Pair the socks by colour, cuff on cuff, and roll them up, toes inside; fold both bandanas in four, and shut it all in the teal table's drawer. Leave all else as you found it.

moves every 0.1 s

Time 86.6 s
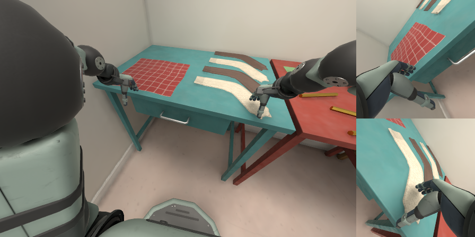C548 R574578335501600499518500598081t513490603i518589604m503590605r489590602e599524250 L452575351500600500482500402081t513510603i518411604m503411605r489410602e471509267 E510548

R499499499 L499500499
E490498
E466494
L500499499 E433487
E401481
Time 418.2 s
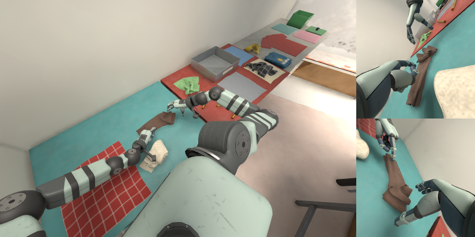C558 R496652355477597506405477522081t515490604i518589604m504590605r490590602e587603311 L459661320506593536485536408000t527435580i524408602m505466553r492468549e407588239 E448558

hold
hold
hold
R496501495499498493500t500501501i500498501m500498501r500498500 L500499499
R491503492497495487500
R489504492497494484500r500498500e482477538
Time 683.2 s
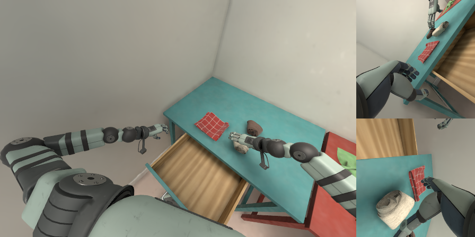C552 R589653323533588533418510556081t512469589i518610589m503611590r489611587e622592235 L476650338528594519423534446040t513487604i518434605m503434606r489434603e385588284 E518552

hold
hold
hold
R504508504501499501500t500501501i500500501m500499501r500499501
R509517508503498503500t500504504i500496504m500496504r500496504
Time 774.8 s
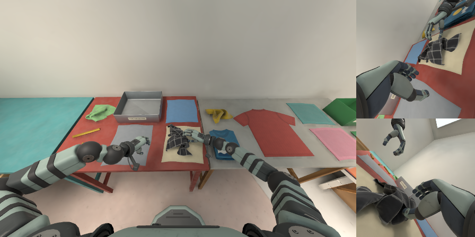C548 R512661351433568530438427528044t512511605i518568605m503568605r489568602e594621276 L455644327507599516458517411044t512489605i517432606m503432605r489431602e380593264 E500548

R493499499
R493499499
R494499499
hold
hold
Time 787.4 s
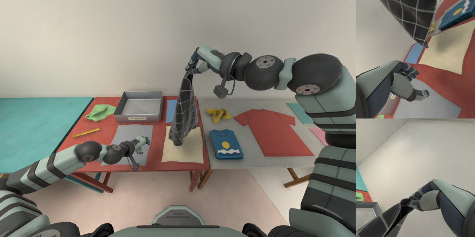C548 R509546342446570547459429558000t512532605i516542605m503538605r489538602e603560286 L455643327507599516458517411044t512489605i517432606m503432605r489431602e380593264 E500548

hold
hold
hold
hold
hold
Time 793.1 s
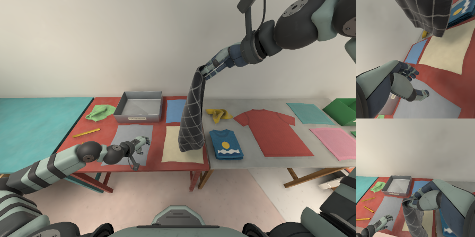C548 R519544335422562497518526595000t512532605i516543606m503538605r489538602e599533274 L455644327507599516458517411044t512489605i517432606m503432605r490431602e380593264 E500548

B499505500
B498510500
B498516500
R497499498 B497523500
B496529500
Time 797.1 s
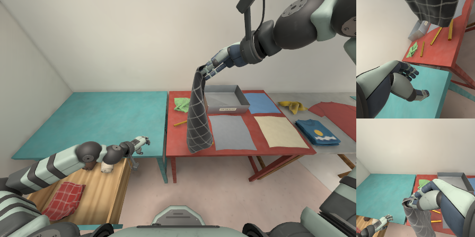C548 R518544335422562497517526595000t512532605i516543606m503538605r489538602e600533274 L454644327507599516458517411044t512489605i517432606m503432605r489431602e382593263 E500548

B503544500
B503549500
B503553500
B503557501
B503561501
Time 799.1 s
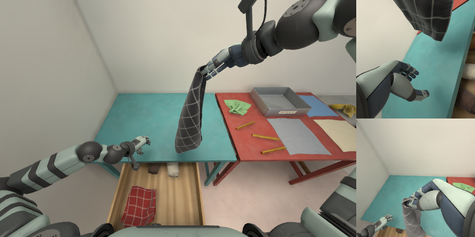C548 R519544335422563497518526595000t512532605i516543606m503538605r489538602e601533274 L456644327507599516458517411044t512489605i517432606m503432605r490431602e382593264 E500548

B500506500
hold
hold
hold
hold
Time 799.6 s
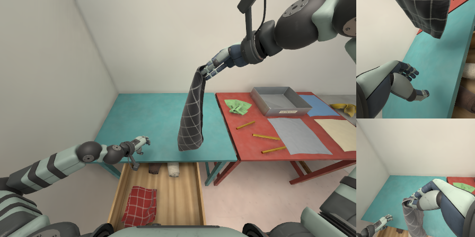C548 R519544335422562497517526595000t512532605i516543606m503538605r489538602e598533274 L455644327507599516458517411044t512489605i517432606m503432605r490431602e380593264 E500548

hold
hold
hold
hold
hold
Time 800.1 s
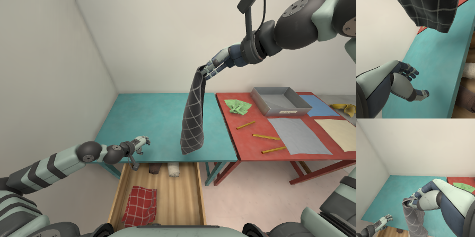C548 R519544335422563497518526595000t512532605i516543606m503538605r489538602e599533274 L455644327507599516458517411044t512489605i517432606m503432605r490431602e380593264 E500548

hold
hold
hold
hold
hold
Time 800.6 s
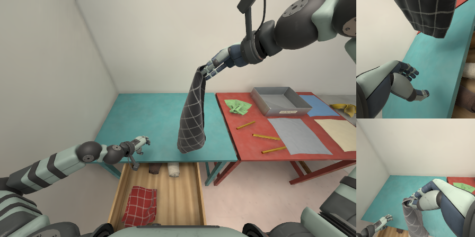C548 R519544335422563497518526595000t512532605i516543606m503538605r489538602e599533274 L455644327507599516458517411044t512489605i517432606m503432605r490431602e380593264 E500548

hold
hold
hold
hold
hold
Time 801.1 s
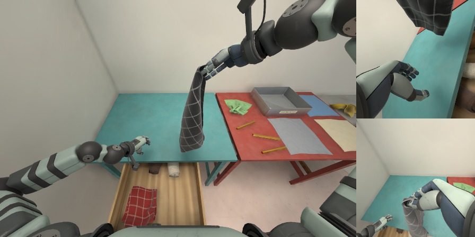C548 R519544335422563497518526595000t512532605i516543606m503538605r489538602e599533274 L455644327507599516458517411044t512489605i517432606m503432605r489431602e380593264 E500548

hold
hold
hold
hold
hold
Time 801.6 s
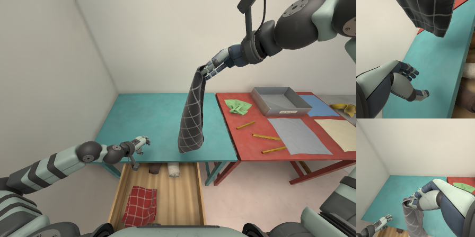C548 R519544335422563497518526595000t512532605i516543606m503538605r489538602e599533274 L455644327507599516458517411044t512489605i517432606m503432605r490431602e380593264 E500548

hold
hold
hold
hold
hold
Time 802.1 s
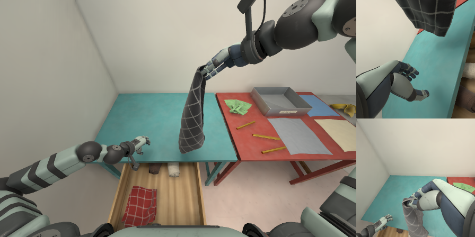C548 R519544335422563497518526595000t512532605i516543606m503538605r489538602e599533274 L455644327507599516458517411044t512489605i517432606m503432605r490431602e380593264 E500548

hold
hold
hold
hold
R500499498498506498500 L501497499498500497500
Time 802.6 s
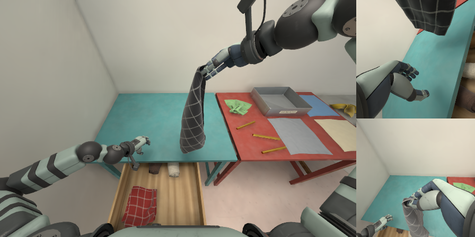C548 R519544335422563498519526595000t512532605i516543606m503538605r489538602e599533274 L455644327507599515458517411044t512489605i517432606m503432605r490431602e380593264 E500548

R500499498496511497500e489483493 L502495499497500495500
R498499497496513496500 L501495499496500494500
R498499497496514496500e484479490 L501495499496500493500
R499499498496514496500e482478489 L501495500496500493500
R499499498496513496500e481479490 L501495500496500493500
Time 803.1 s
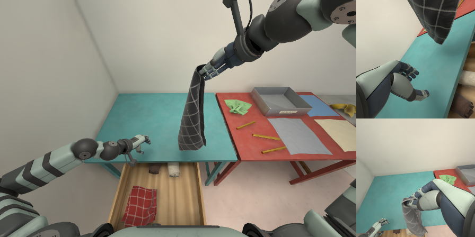C548 R519544335428569512543531585000t513532605i516543606m503538605r489538602e591523269 L456641327520598508460516410044t512489605i517432606m503432605r490431602e380591263 E500548

R499499498495513496500e478480491 L502495499496500494500
R500499498495514496500e476481490 L503495499496500494500
R499499498496514497500e475483490 L502495500496500493500
R499499498496513497500e474484490 L501495500496500493500
R499499498496513496500e472484490 L502495499496500494500
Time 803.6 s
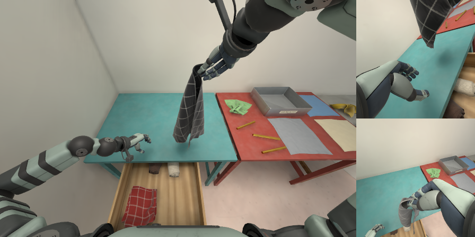C548 R518544335437575523565534568000t513532605i516543606m503537605r489538602e579513264 L457638327532595500462513409044t512489605i517432606m503432605r490431602e379590261 E500548

R499499498495513496500e470486491 L503495499496500494500
R500500498493513498500e470489494 L503495499495499493500
R501500499492514500500e471491495 L503495499495499492500
R501500499491514501500e470493496 L505495498495499492500
R500499499491514502500e468495497 L505494498495499492500
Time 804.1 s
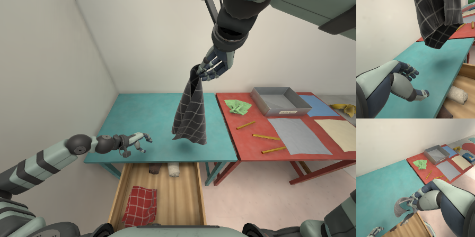C548 R518544335445579527581541543000t513532605i516543606m503537605r489538602e562507260 L460636326545589493465510407044t512489605i517432606m503432605r490431602e378590260 E500548

R500499499491514502500 L505494498495499493500
R501500498490514501500e464500500 L505494498495499493500
R501501499490514501500e461501499 L505494499496499492500
R500499499491514502500 L504494499496499492500
R500499499491514502500e458508502 L504494498495499492500
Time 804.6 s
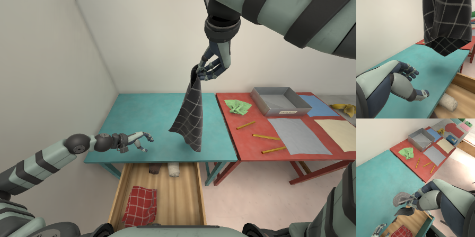C548 R518544335450582527587549511000t513532605i516543606m503537605r489538602e543507259 L462633326558580486468507406044t512489605i517432606m503432605r490431602e378590260 E500548

R501500499491513502500 L505495498495499492500
R501500499493512504500 L507495497495499492500
R502502500495512506500e492504505 L509495497496499492500
R503503500496512507500 L510496497496499492500
R504502499496512507500e504501505 L511496497496499492500
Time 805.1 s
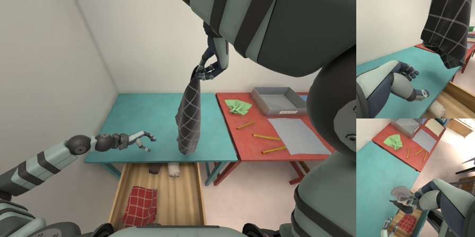C548 R518545336449581530581556485000t513533605i516543606m503537605r489538602e533510261 L466630325570569481470504405044t512489605i517432606m503432605r490431602e378590259 E500548

R502502500496512507500 L510495496496499492500
R501502500496512507500 L509495496496498491500
R500502501497512507500 L508496497496499491500
R501503501497511507500e508501507 L509496497496499492500
R502503500496511507500 L510496497496499492500
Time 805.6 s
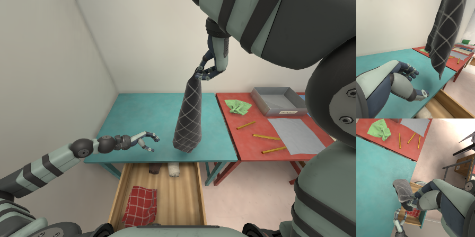C548 R518546337446576536568564464000t514533605i516543606m503537605r489538602e536510264 L471628324580555478473501404044t512489605i517432606m503432605r490431602e379592259 E500548

R503502499496511507500e507501507 L510495496497499492500
R502500499498507505500
R501500499 L502499498
L501499499500500500500
hold
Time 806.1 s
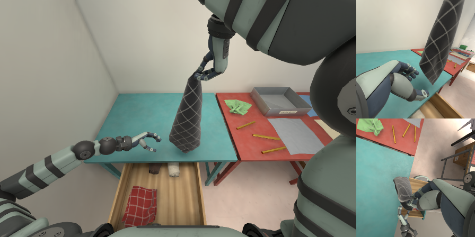C548 R518547338445574539561567457000t514533605i516543606m503537605r489538602e538510266 L473627323584550477473500404044t512489605i517432606m503432605r490431602e379594259 E500548

hold
hold
hold
hold
hold
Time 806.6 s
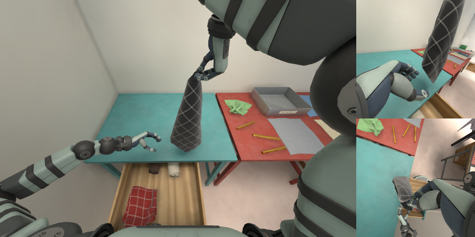C548 R518547338445574538561567457000t514533605i516543606m503537605r489538602e537510266 L473627323583550477473500404044t512489605i517432606m503432605r490431602e379594259 E500548

hold
hold
R503500498
hold
L502499499
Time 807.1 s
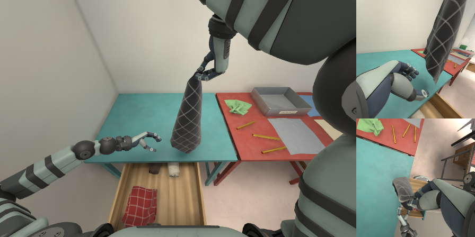C548 R519547338445574538561567457000t514533605i516543606m503537605r489538602e538510266 L473627323583550477473500404044t512489605i517432606m503432605r490431602e379594259 E500548

hold
hold
hold
hold
hold
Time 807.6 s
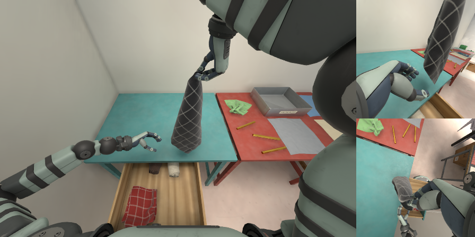C548 R519547338445574538561567457000t514533605i516543606m503537605r489538602e538510266 L473627323583550477473500404044t512489605i517432606m503432605r490431602e379594259 E500548

hold
hold
hold
hold
hold
hold
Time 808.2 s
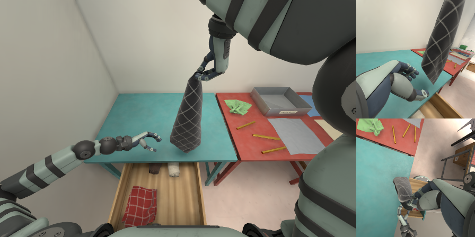C548 R519547338445574538561567457000t514533605i516543606m503537605r489538602e538510266 L473627323583550477473500404044t512489605i517432606m503432605r490431602e379594259 E500548

hold
hold
hold
hold
hold
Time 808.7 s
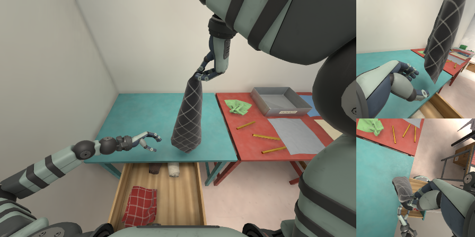C548 R519547338445574538561567457000t514533605i516543606m503537605r489538602e538510266 L473627323583550477473500404044t512489605i517432606m503432605r490431602e379594259 E500548

hold
hold
hold
hold
hold
hold
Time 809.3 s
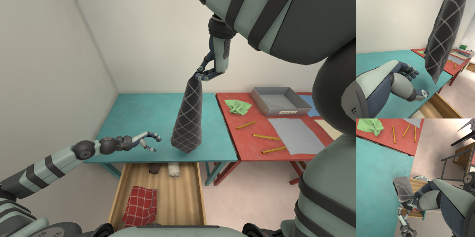C548 R519547338445574538561567457000t514533605i516543606m503537605r489538602e538510266 L473627323583550477473500404044t512489605i517432606m503432605r490431602e379594259 E500548

R507502500501495497500 L502500499
R513504502501489494500 L504501499
R516505503502487492500 L506502499
R515505503502487493500 L506501499
R514504503502487493500 L505501498
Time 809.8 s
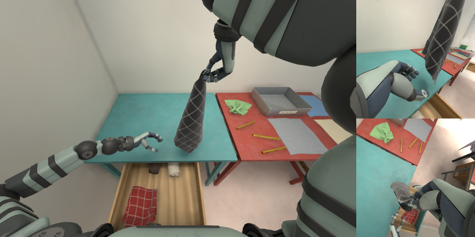C548 R525549339447580529575560473000t513533605i516543606m503537605r489538602e539510265 L475628323583550477473500404044t512489605i517432606m503432605r490431602e380595260 E500548

R514505503502488493500 L505501498
R514505503502488493500 L505501499
R515505503502487492500 L505501499
R514504503502487492500 L505502499
R514504503502488493500 L505501498
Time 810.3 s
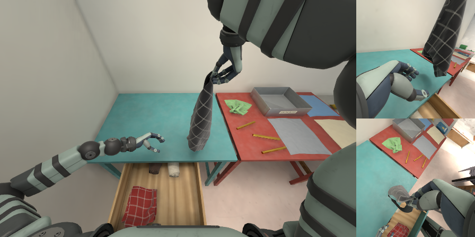C548 R532552341453586519587549494000t513533605i516543606m503537605r489538602e539509263 L477629323583550477473500404044t512489605i517432606m503432605r490431602e380596261 E500548

R514505503502488493500 L505501498
R513505503502487493500 L505501499
R509503501503486493500 L505501499
R504500499504486494500 L506501499e503507502
R501498498505486494500 L507501499
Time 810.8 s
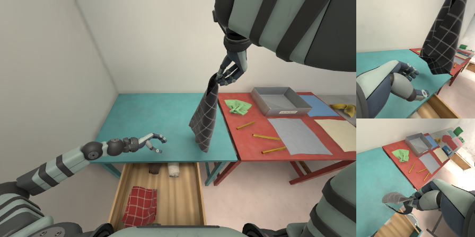C548 R536554342460591512591537520000t513533605i516543606m503537605r489538602e542507260 L480630323583550477473500404044t512489605i517432606m503432605r490431602e381598262 E500548

R500499498506486494500 L507501498
R500499499506486494500 L506501499
R501499499505486494500 L506501499
R501499499505486494500 L506501499
R501499499505485494500 L507501499
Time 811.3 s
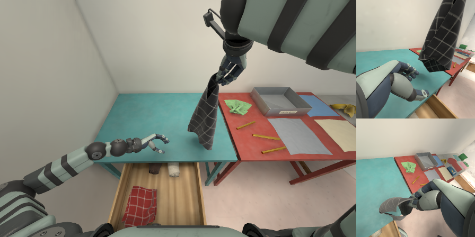C548 R536554343468594512585523547000t512533605i516543606m503537605r489538602e545505255 L483631323583550477473500404044t512489605i517432606m503432605r490431602e383600264 E500548

R501499498505485494500e514499498 L507501499
R501499498505486494500e519500502 L506502499
R502500499505486494500e519500502 L507502499
R501499499506486494500e518500501 L507501499
R500499498506487494500e518500500 L507501499
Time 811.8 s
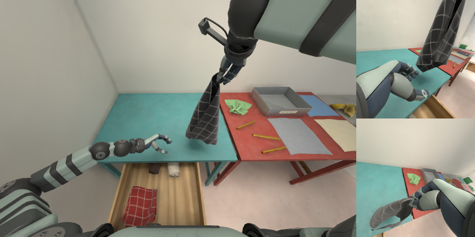C548 R536554343476596513570508571000t512533605i516543606m503537605r489538602e554504253 L486632323583550477473500404044t512489605i517432606m503432605r490431602e384602266 E500548

R500499497506489493500e516501501 L507500498
R501500498507489493500 L507500498
R501500498507489493500e516502500 L508500499
R501499498506489493500 L508501499
R501500499506489494500e515502501 L507501499
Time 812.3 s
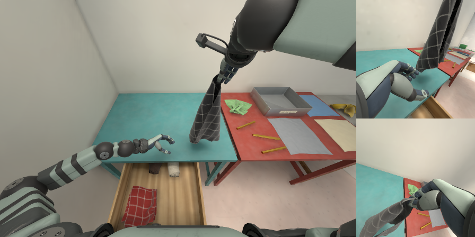C548 R536554343486597520553490584000t512533605i516543606m503537605r489538602e563504252 L490632323583550477473500404044t512489605i517432606m503432605r490431602e386604268 E500548

R500499498507489494500e517503502 L507500499
R501499498507490493500 L508500499
R501500498506490493500e514503501 L508501499
R500500498506490494500 L506501498
R501500498504493496500 L504500498
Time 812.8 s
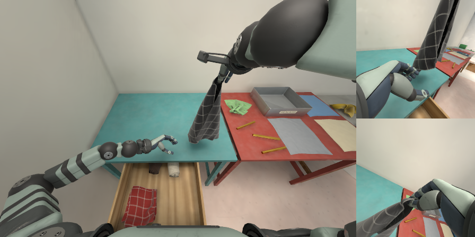C548 R536554343492595530534475590000t512533605i516542605m503537605r489538602e571506252 L493633323583550477473500404044t512489605i517432606m503432605r490431602e388606270 E500548

hold
hold
hold
hold
hold
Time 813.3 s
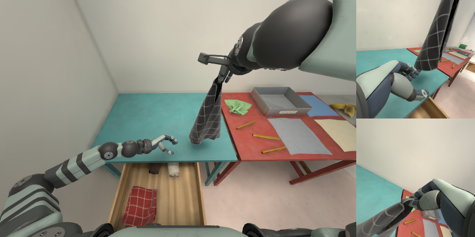C548 R536554342493595530533474591000t512533605i516542605m503537605r489538602e572506251 L493633323583550477473500404044t512489605i517432606m503432605r490431602e389606270 E500548

hold
hold
hold
hold
hold
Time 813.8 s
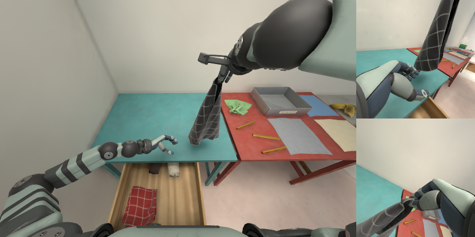C548 R536554342493595530533474591000t512533605i516542605m503537605r489538602e572506251 L493633323583550477473500404044t512489605i517432606m503432605r490431602e389606270 E500548

hold
hold
hold
hold
hold
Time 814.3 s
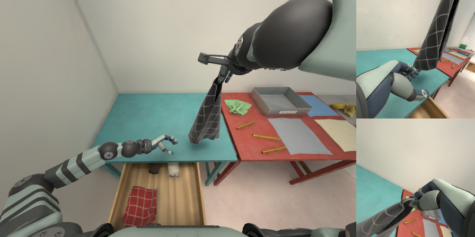C548 R536554342493595530533474591000t512533605i516542605m503537605r489538602e572506251 L493633323583550477473500404044t512489605i517432606m503432605r490431602e389606270 E500548

hold
hold
hold
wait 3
L506498499501493497500t500496500i500504500m500503500r500503500
L511497498501487495500t500495500i500506500m500505500r500505500
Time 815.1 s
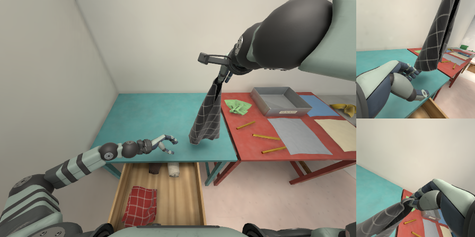C548 R536554342493595530533474591000t512533605i516542605m503537605r489538602e572506251 L493633323584550478475500403044t512489605i517432606m503432605r489431602e389607269 E500548

L512496497501485494500t500495500m500505500r500505500
L512495497501485494500t500498500m500501500r500504500
L512495497501485494500t500492499i500505499m500502500
L512495498501485493500t500500499i500501500m500501500e515529490
L513496498501485493500t500499500m500502500
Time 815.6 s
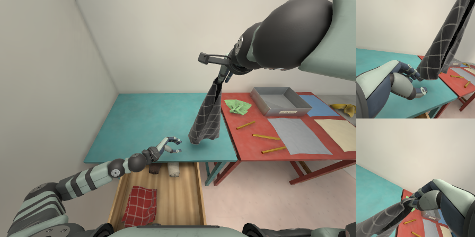C548 R536554342493595530533474591000t512533605i516542605m503537605r489538602e572506251 L500631323592539507506504400030t513481604i517440605m503437605r490437602e393618265 E500548

L513496497501485494500i500498500
L512495497502485494500
L513495498502485494500
L513496499501485494500
L512496499501484494500
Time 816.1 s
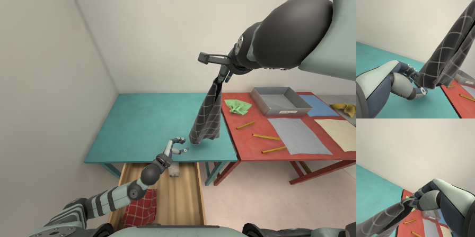C548 R536554343493595530533474591000t512533605i516542605m503537605r489538602e572506251 L507629323590528533534503406032t512483605i517438605m503438605r490437602e412638257 E500548

L512496499501484494500
L512497499501485494500
L512497499502485494500
L511497499502485494500
L506498499501490497500
